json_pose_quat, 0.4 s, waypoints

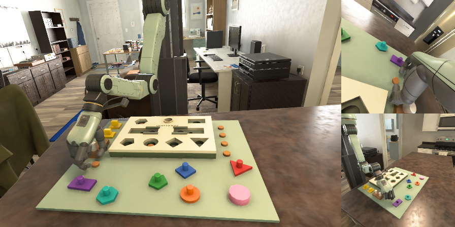R 722 -131 24, 3 -1 -100, 98 -20 3, 25, tips 22 26 129, 23 86 130, 8 53 90, -13 49 79. Base. Camera 1224 211 426, -90 -14 -41, -12 99 -7
{"arm": {"position": [0.722, -0.131, 0.024], "rotation": [0.012, 0.774, 0.633, 0.010], "gripper": 0.025, "thumb": [0.022, 0.026, 0.129], "index": [0.023, 0.086, 0.130], "middle": [0.008, 0.053, 0.090], "ring": [-0.013, 0.049, 0.079]}, "base": [0.000, 0.000, 0.000]}

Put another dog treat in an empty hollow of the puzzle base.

{"arm": {"position": [0.722, -0.132, 0.012], "rotation": [0.013, 0.774, 0.633, 0.010], "gripper": 0.017, "thumb": [0.022, 0.031, 0.129], "index": [0.023, 0.081, 0.131], "ring": [-0.013, 0.049, 0.080]}}
